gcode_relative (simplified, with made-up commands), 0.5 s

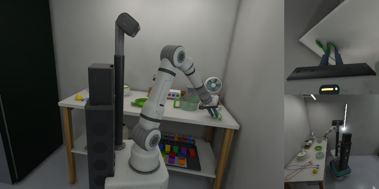R 567 261 23, 60 7 -80, -58 72 -38, 19. Base. Camera -70 -689 452, 13 95 -30, 99 -12 6

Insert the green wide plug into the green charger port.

G91 G1 X7.4 Y-8.9 Z0.3 A0.1 B-0.4 C-0.2 S12.0
